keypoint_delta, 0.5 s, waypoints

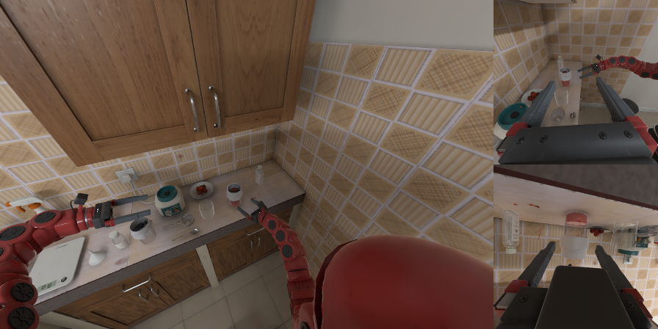R -2 720 553, -57 34 75, -79 0 -61, 80. L -367 488 375, 84 23 50, 53 -10 -84, 80. Camera 815, 0 63 78, 100 0 0

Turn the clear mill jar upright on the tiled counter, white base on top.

done
